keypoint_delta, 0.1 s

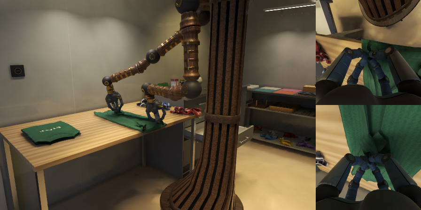R -348 468 1865, 19 92 33, -98 20 1, 6, tips 0 -12 177, 14 0 177, 0 13 176, -13 1 177. L 8 483 1604, 29 91 31, 6 30 -95, 8, tips 0 15 174, 12 0 172, 2 -13 172, -13 1 172. Base. Camera 1319, 0 22 98, 100 0 0

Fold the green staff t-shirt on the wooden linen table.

R503501503495501500506499500t500528479i461500468m500462469r540499467 L500500500500498509501503493t500481486i471500478m498530477r529499478 B500500500
